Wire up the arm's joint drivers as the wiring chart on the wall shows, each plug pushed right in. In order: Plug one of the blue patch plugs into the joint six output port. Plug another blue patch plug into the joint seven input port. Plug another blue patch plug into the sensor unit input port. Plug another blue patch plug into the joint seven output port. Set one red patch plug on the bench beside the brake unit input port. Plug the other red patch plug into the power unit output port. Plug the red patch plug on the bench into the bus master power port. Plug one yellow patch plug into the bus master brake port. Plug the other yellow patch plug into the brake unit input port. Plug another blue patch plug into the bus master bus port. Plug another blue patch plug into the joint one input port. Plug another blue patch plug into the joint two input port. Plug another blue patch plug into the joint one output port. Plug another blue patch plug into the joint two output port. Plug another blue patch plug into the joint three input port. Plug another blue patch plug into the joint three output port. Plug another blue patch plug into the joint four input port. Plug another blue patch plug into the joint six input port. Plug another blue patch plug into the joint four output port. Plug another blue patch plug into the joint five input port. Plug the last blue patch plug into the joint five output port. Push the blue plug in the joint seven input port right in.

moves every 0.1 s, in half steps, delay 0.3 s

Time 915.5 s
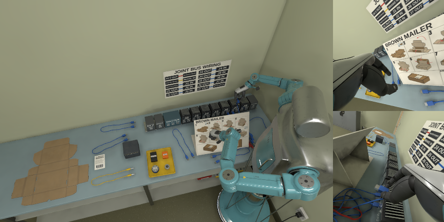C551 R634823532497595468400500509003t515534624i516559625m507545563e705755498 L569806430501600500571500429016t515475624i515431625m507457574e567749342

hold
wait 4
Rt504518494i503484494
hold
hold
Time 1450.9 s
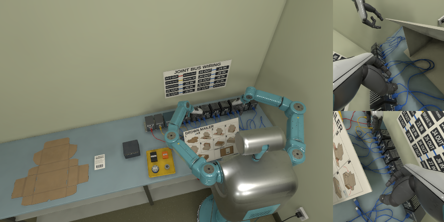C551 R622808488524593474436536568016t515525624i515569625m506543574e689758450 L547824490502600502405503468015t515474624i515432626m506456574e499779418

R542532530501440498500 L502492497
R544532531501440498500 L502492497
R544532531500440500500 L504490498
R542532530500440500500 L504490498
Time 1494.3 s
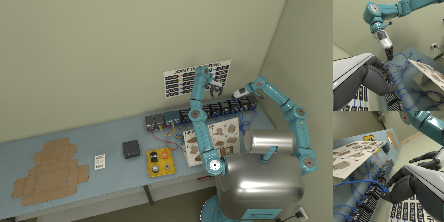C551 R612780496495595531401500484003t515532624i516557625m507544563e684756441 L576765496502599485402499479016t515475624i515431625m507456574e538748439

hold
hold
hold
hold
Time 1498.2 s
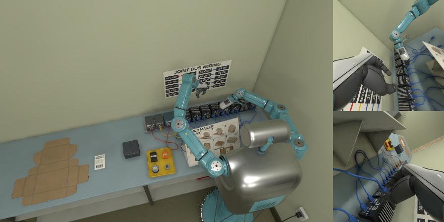C551 R594828513491597524408501461003t515532624i516557625m507544563e677782466 L547764496500600500421500438016t515475624i515431625m507456574e511751426

B503499509
hold
hold
hold
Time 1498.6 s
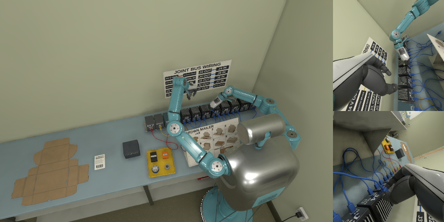C551 R579828516488597523412501452003t515532624i516557625m507544563e664782480 L534764494500600500428500430016t515475624i515431625m507456574e504751419

hold
hold
hold
hold
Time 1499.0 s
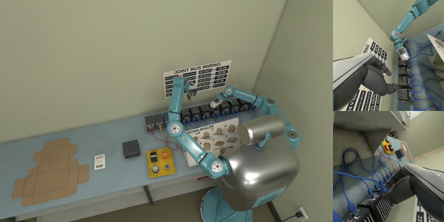C551 R580828515488597523412501452003t515532624i516557625m507544563e664782480 L534764494500600500428500430016t515475624i515431625m507456574e504751419

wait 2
R498512499502504501500
R497524498505510503500
R495540497507516505500
R492552494508518503500
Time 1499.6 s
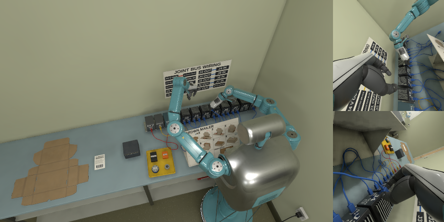C551 R579828515488597523412501452003t515532624i516557625m507544563e664782480 L534764494500600500428499430016t515475624i515431625m507456574e504751419

R489562492508520503500
R485570490505520503500
R485570490503516502500
R484564488502514501500e487522494
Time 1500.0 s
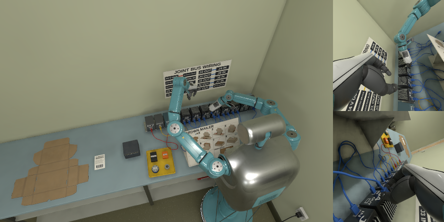C551 R578837515489595529407501463003t515532624i516557625m507544563e667786480 L534764494500600500428499430016t515475624i515431625m507456574e504751419

R486556492500512500500
R487546494500510500500
R492536494500506500500
R495522497502504501500
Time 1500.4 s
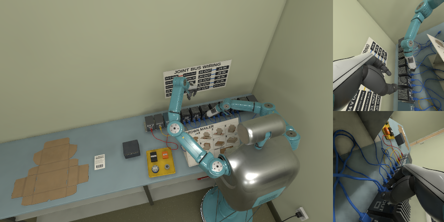C551 R575852513492594532403500475003t515532624i516557625m507544563e666792478 L534764494500600500428499430016t515475624i515431625m507456574e504751419

R497510498
hold
hold
hold
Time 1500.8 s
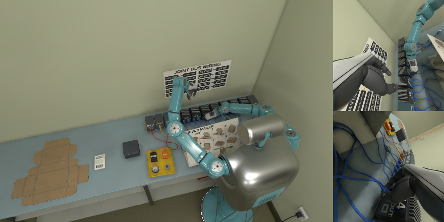C551 R573859512493594533402500479003t515532624i516557625m507544563e664795477 L534764494500600500428499430016t515475624i515431625m507456574e504751419

R509504501499502502500
R517508504498502503500
R525514510498502506500
R527516514500502507500
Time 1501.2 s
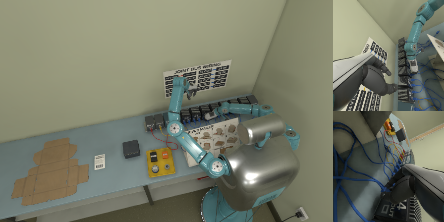C551 R573859512493594533402500479003t515532624i516557625m507544563e664796477 L534764494500600500428499430016t515475624i515431625m507456574e504751419

R522512511
R511506508499500502500
R502502504
hold
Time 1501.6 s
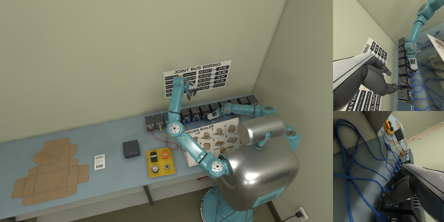C551 R578862514489594532402496480003t515532624i516557625m507544563e668798476 L534764494500600500428499430016t515475624i515431625m507456574e504751419

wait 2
R499500502
R498500506
R497500508501500498500
R499502509
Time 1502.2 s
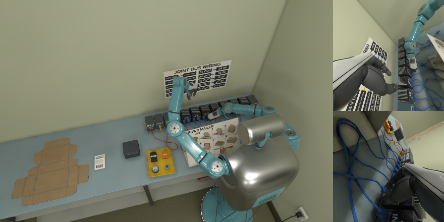C551 R579862515489594532402495480003t515532624i516557625m507544563e669799476 L534764494500600500428499430016t515475624i515431625m507456574e504751419

R500500510
R501500508
R500500510
R500500510
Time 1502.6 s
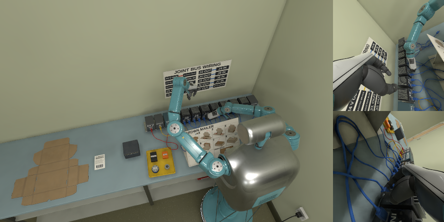C551 R579862516490594532402496480003t515532624i516557625m507544563e668799476 L534764494500600500428499430016t515475624i515431625m507456574e504751419

hold
hold
Rt501522491i504478490m500501500
Rt503534484i507467482m500501501
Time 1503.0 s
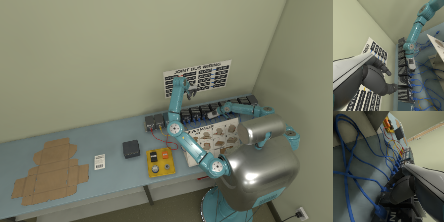C551 R578862517490594532402496480003t516532624i516557625m507544563e667799476 L534764493500600500428500430016t515475624i515431625m507456574e504751419

R500498510t504540479i508462476m500501500
R499498512t504540479i507461475
R500498514t505540479
R500498517i508461475
R502498521504502501500
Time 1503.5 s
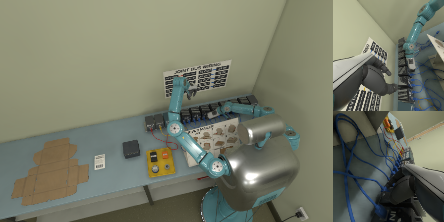C551 R579862517490594532402496480003t515533624i517557625m507545563e667799476 L534764494500600500428499430016t515475624i515431625m507456574e504751419

R503498524
R504498525
R504500525
hold
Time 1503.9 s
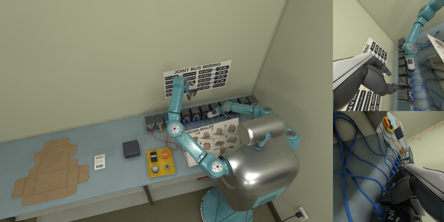C551 R578862518490594532402496480003t517534624i517557625m507545563e665799476 L534764493500600500428500430016t515475624i515431625m507456574e504751419

hold
R502500511502502501500
R499500502500500500500
R499500502
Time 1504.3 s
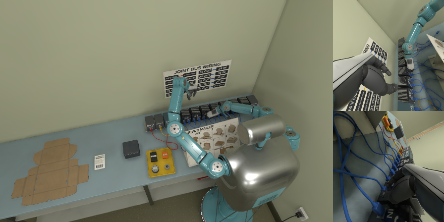C551 R578862520489594532402496480002t517534624i517558625m507545563e664799476 L534764493500600500428500430016t515475624i515431625m507456574e504751419

R499500502
hold
hold
Rt502522492i504478491
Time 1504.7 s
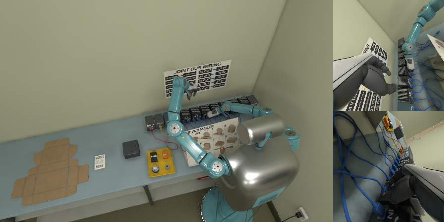C551 R578862519490594532402496480002t516534624i516557625m507545563e665799476 L534764494500600500428499430016t515475624i515431625m507456574e504751419

Rt501500500i500499500
Rt500499500i500501500
Rt500499500i500501500
Rt500499499i500502499
Rt500498499i500502499
Rt500493500i500508500m500498503
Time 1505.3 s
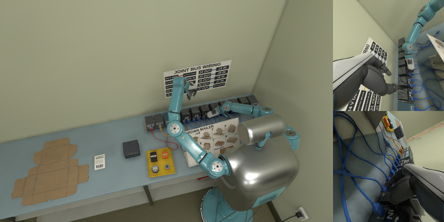C551 R578862519490594532402496480006t516531624i516559626m507545563e665799476 L534764494500600500428500430016t515475624i515431625m507456574e504751419

Rt499494500m500499503
Rt499497500m500499508
Rt499500500i499501500
R500494500m499500506
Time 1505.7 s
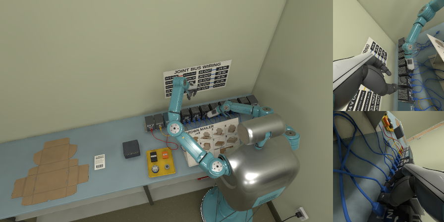C551 R578862520489594532402496480012t516527624i516564625m507544564e665799476 L534764494500600500428499430016t515475624i515431625m507456574e504751419

R500484500m499500502
R500466500m500500502e510476510
R501450498m500500502e515466513
R501432498
